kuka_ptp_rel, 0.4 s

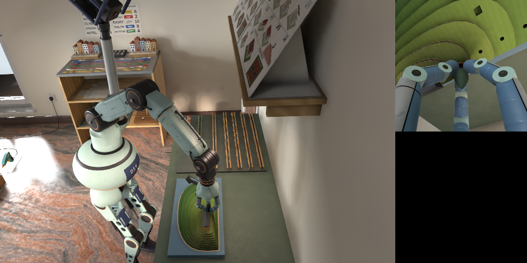R joints 21 48 77 2 51 -66, 563 -214 931, 0 0 -100, 71 70 0, 9, tips 0 -12 146, 11 6 146, -11 6 146. Torso joints 320. Base. Camera 822 -1022 1909, -27 77 -57, 95 29 -6

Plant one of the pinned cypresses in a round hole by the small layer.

PTP_REL {A1 -0.01, A2 0.77, A3 0.02, A4 0.02, A5 -0.80, A6 -0.03}
GRIP(0.0)
